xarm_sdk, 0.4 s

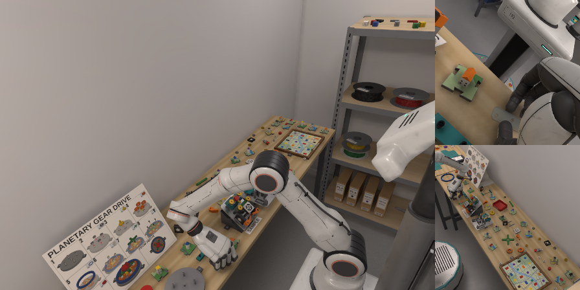R 472 116 -1, -1 -1 -100, -98 -21 1, 6, tips 25 46 155, 25 86 157, 9 62 100, -14 57 89, -30 56 80. Base. Camera 0 631 1004, 54 -65 -54, -80 -60 -8
arm.set_servo_cartesian([472.1, 116.4, -1.4, 179.6, -0.2, -77.6])
arm.set_gripper_position(38)
arm.move_thumb(24.5, 46.3, 154.6)
arm.move_index(25.2, 85.7, 156.5)
arm.move_middle(8.6, 61.9, 99.5)
arm.move_ring(-13.7, 57.2, 89.2)
arm.move_little(-29.8, 56.4, 80.3)
base.move(0.0, 0.0, 0.0)

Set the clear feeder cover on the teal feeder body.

arm.set_servo_cartesian([472.0, 116.3, 16.4, 179.6, -0.2, -77.6])
arm.set_gripper_position(0)
arm.move_thumb(24.5, 52.3, 152.6)
arm.move_index(25.9, 80.5, 154.3)
arm.move_middle(8.7, 61.9, 92.6)
arm.move_ring(-14.6, 58.1, 82.5)
arm.move_little(-29.6, 58.1, 74.7)
base.move(0.0, -0.1, 0.0)
